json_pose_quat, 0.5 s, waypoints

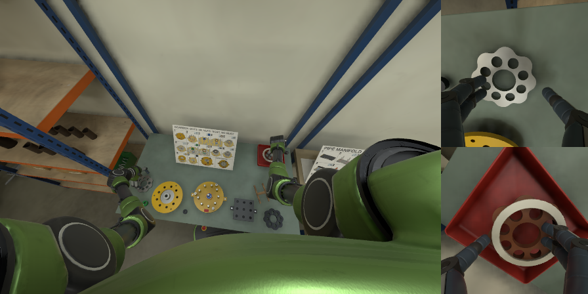R 517 -481 868, -1 3 -100, -50 86 3, 79, tips 0 -47 144, 12 49 146, -12 49 146. L 491 438 863, -1 0 -100, 89 -46 -1, 88, tips 0 53 146, 12 -52 147, -12 -52 147. Base. Head -11 60. Camera 100 -14 1827, 49 -9 -87, -19 -98 0
{"right": {"position": [0.517, -0.481, 0.868], "rotation": [0.004, 0.262, -0.965, -0.015], "gripper": 0.079, "thumb": [0.000, -0.047, 0.144], "index": [0.012, 0.049, 0.146], "middle": [-0.012, 0.049, 0.146]}, "left": {"position": [0.491, 0.438, 0.863], "rotation": [0.005, -0.854, -0.520, 0.005], "gripper": 0.088, "thumb": [0.000, 0.053, 0.146], "index": [0.012, -0.052, 0.147], "middle": [-0.012, -0.052, 0.147]}, "base": [0.000, 0.000, 0.000], "head": [-0.186, 1.050]}

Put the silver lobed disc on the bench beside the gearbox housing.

{"right": {"position": [0.518, -0.483, 0.862], "rotation": [0.003, 0.261, -0.965, -0.014], "gripper": 0.064, "thumb": [0.000, -0.006, 0.135], "index": [0.012, 0.014, 0.141], "middle": [-0.012, 0.014, 0.141]}, "left": {"position": [0.491, 0.439, 0.863]}}
